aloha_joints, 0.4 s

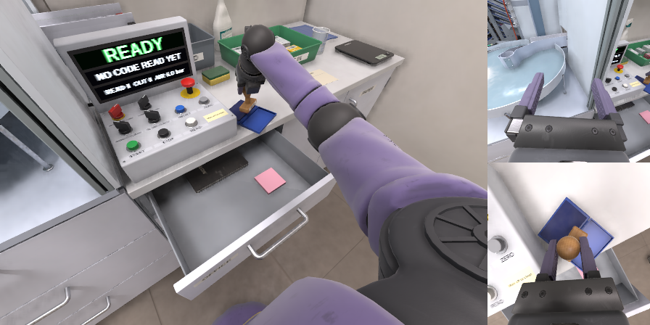R joints 70 40 -32 62 35 -80 -155, 545 -353 862, 49 -23 -84, -40 -92 1, 29. L joints 57 69 8 134 -110 70 24, 375 215 1154, 95 -30 -7, -31 -94 -16, 68. Torso joints 247. Camera 130 -45 1163, 52 -37 -77, -58 -81 0
[0.989, 1.201, 0.141, 2.342, -1.915, 1.220, 0.416, 1.00, 1.227, 0.690, -0.553, 1.075, 0.610, -1.402, -2.703, 0.43, 0.247]

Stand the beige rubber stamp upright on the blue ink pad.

[0.988, 1.201, 0.145, 2.342, -1.913, 1.220, 0.415, 1.00, 1.365, 0.563, -0.565, 0.763, 0.548, -1.221, -2.711, 0.00, 0.247]
